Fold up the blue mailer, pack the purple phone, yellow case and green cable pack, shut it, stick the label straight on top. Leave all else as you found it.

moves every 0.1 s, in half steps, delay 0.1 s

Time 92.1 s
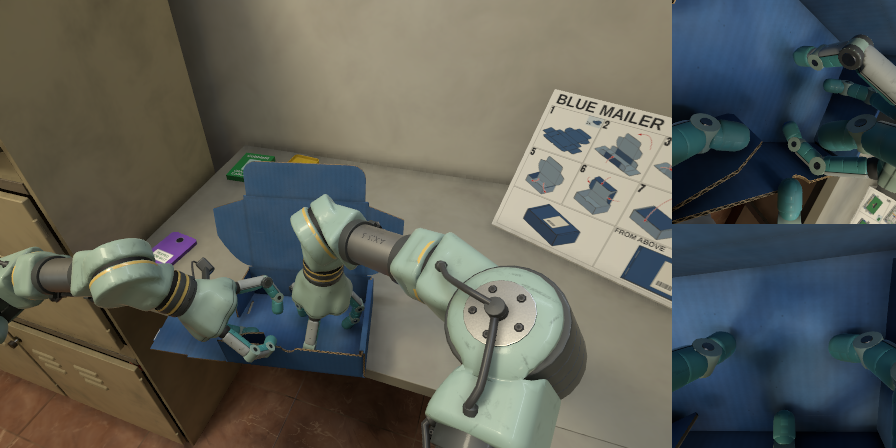C540 R487649358491599506570511430076t500453646i537523646m458524646e535574300 L469637346569570515549438561046t500534636i529483635m476493633e363616352

Ri522505503m500499500 L505490534m491486504
Rm501499500 L497454551500502500500m489484505
Ri522505503m501499500 L484432553486488502500t500494497i496502497m502494500
Ri522505503 L464430546466466503500m505502497
Ri523505503m501498501 L446454532448448504500i497502498
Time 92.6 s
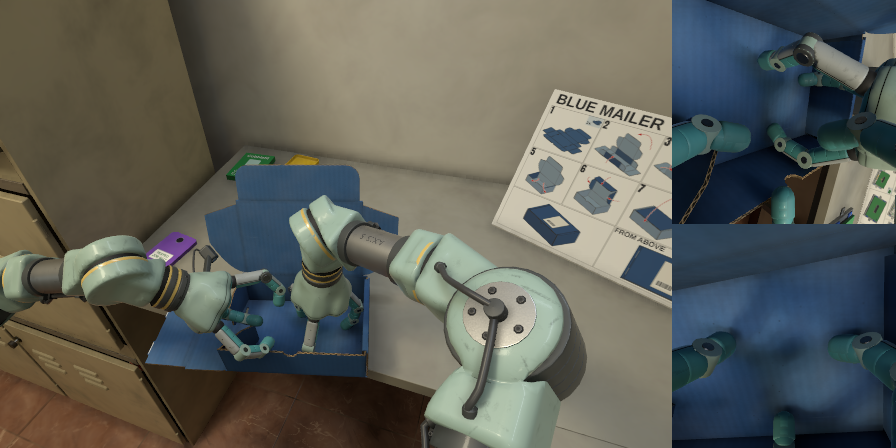C540 R487649357491599507570511430076t500453646i537522646m458524646e535574300 L468630352573567514550434556049t500531634i527484634m471482635e360612351

L438480521436434503500t500499499i498502500m503503499
Rm502498500 L435498512434428502500i499501500
Ri524506502m502498500 L434506504432424504500i499501500m502501500
L433508500434422504500i496502498m504502498
L435506495436420503500t500499500i499500500m501500500
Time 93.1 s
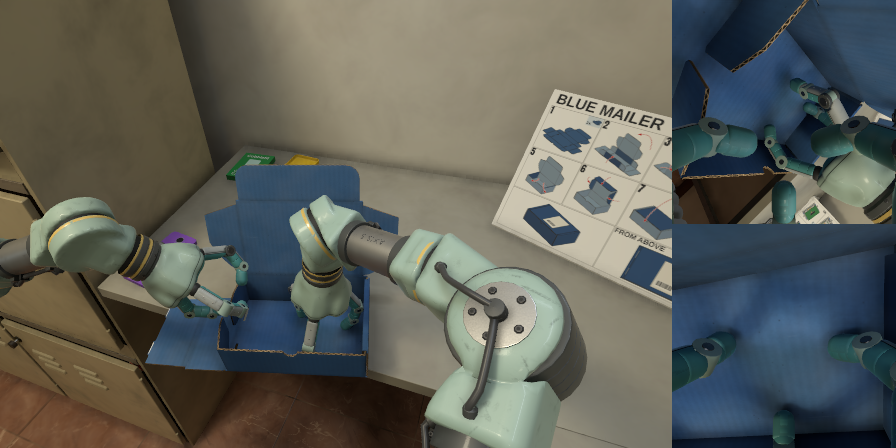C540 R487649357491599506570511430075t500453646i538522646m459523647e535574300 L456626356565574515518466592042t500529633i525486633m475486633e354611349

L436506493440418503500
Ri524506502m502499500 L440504489442418505500
L443502486444416504500i501500500m499500500
Ri525506502 L445500486444414504500
L448498488448412504500
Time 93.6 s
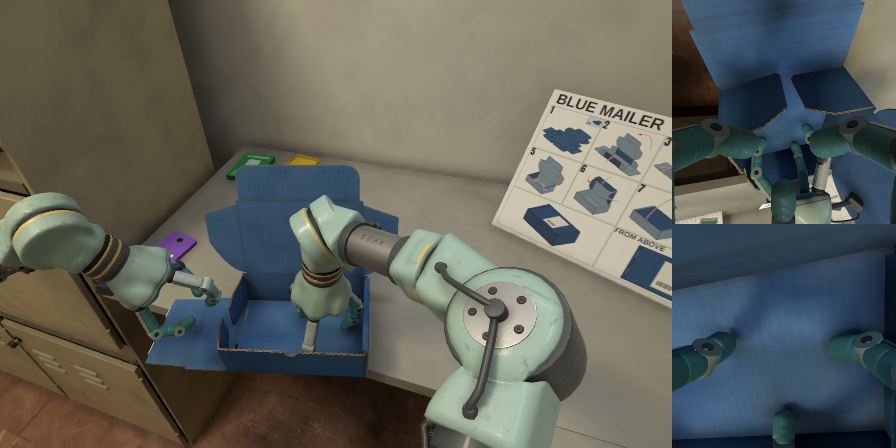C540 R487649357491599507570511430075t500453646i538522645m460523647e535574300 L442628354554583515461509592039t500528633i524486633m476486633e347610346

L450496489450412503500
L450504491454412503500
L447518494456412502500e471496482
Re515532506 L439548499464426503500e453518472
L434582502476450504500e433538455
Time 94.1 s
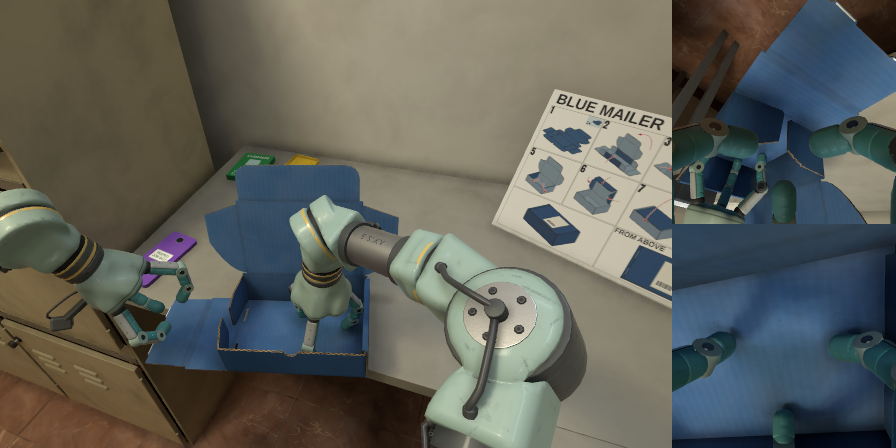C540 R487649357491599507570511429075t500453646i538522645m460523647e535574300 L428629351542590515413534536040t500528633i524486633m476486633e341609342

Ri525506502 L436602503486474502500
L446598502
Ri526506502 L462572502
L480540501
hold
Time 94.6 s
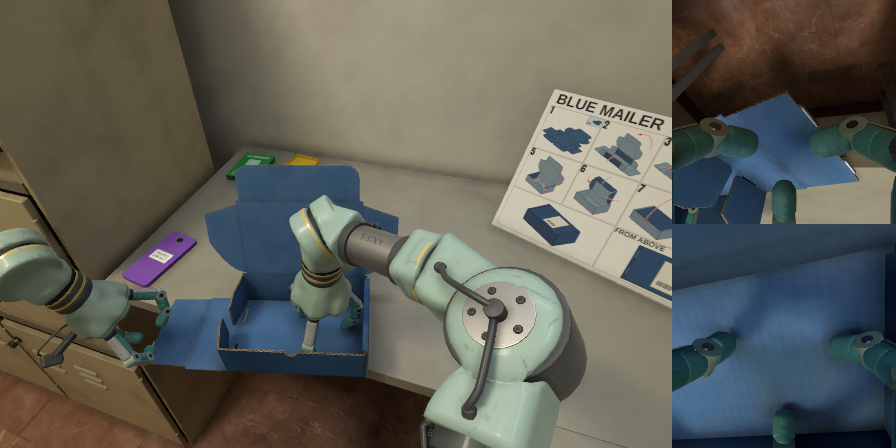C540 R487649357491599507570511429075t500453646i538522645m460523647e535574300 L417646352539591514408536518040t500528633i524486633m476486633e330617334

hold
hold
Ri526507501
hold
L505500503
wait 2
Rm500499501
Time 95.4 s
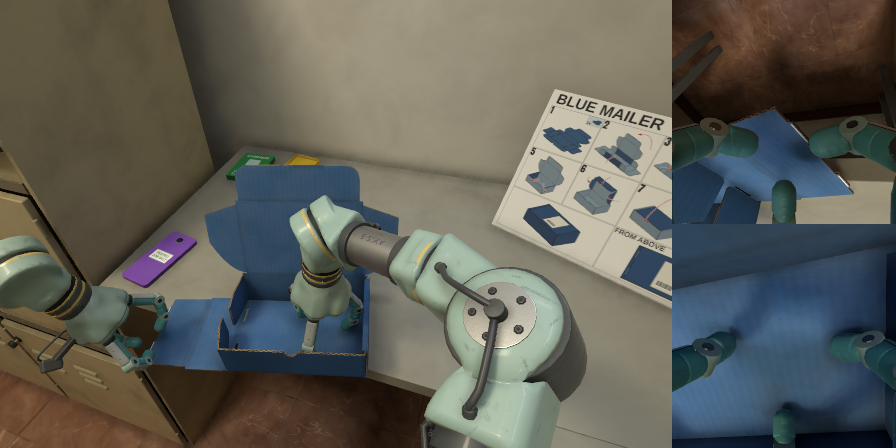C540 R487649357490599506570511429075t500453646i539522645m461523646e535574300 L416648352538591515408536518040t500528633i524486633m476486633e329618332

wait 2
Ri525506502 L504500483500494500500
L503502467500488500500
Rm499500500 L504512457500486500500
Ri524506502 L507524463500488500500
L509536476
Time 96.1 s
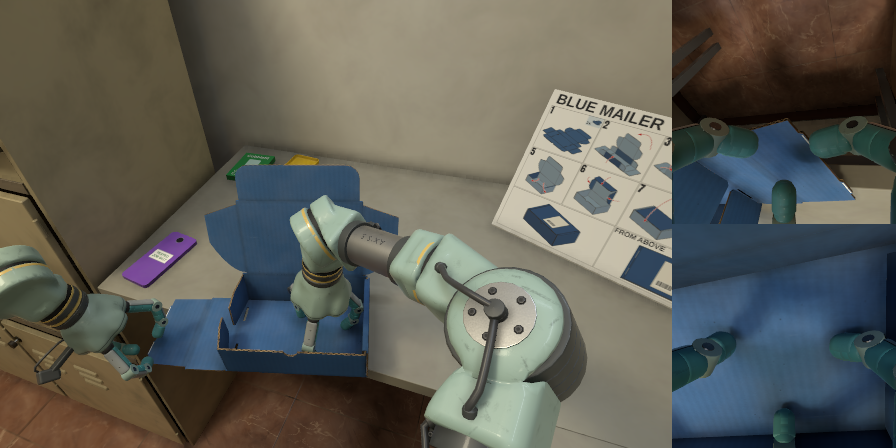C540 R487649357490599506570511430075t500453646i539522645m461523647e535574300 L416649347538591517408536513040t500528633i524486633m476486633e328618332

L512540488
Rm498500501 L520530497
L528516500
L533504501
Ri523506503 L533498501
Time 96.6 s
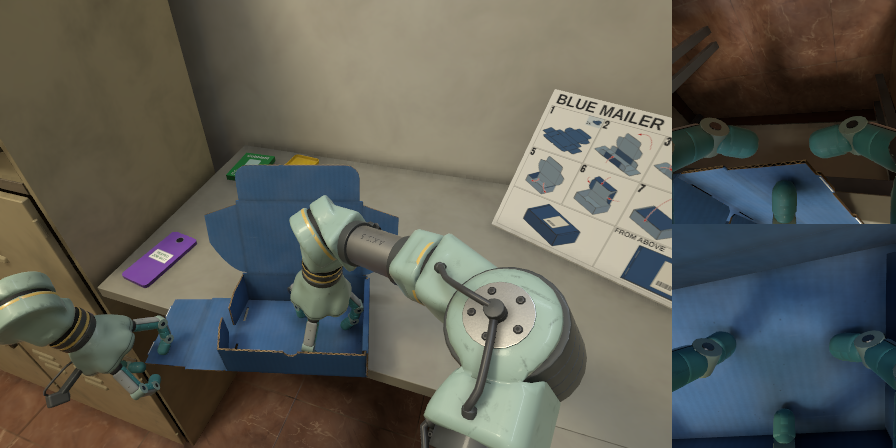C540 R487649357490599506570511429075t500453646i539522645m461523647e535574300 L419655345538591518407536511039t500528633i524486633m476487632e330622333

L529482504500502502500
L525462506503508504500t500503500i503498500m497497502
L527438502515526508500m497498501
L532424495526548514500t500504500i503498500m497498500
Rm498501500 L536424487539566520500t500503500m498499500
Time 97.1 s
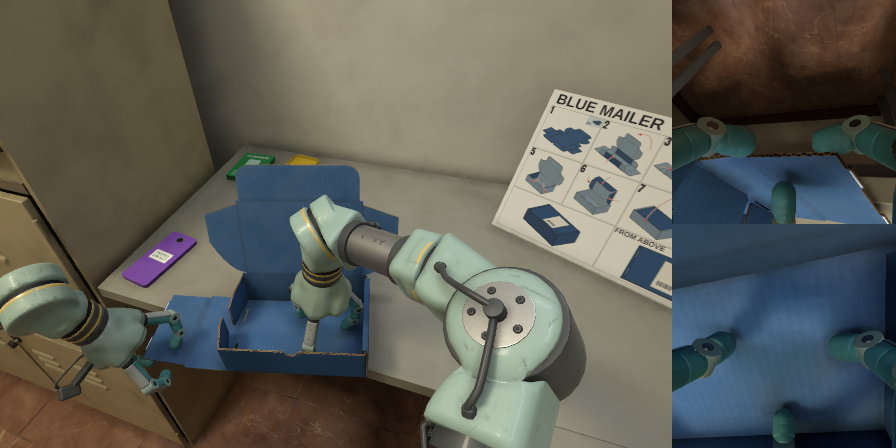C540 R487649357491599506570511429075t500453646i538522645m461523647e535574300 L425649345537591519408533520045t500531633i526485633m474485633e339617340

L540432482544574526500
L537442478549578529500
Rm498501501 L537448478549578531500t500501501i502499502m498499502
L540456480547578533500
L544464481546576538500
